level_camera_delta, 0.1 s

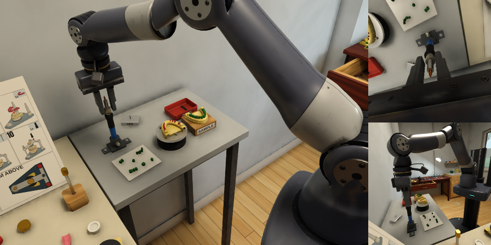R -236 454 680, 0 100 0, -85 0 -53, 22. Base. Camera 599, -3 60 80, 100 5 0

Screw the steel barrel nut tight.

R500500500499447499500 B500500500
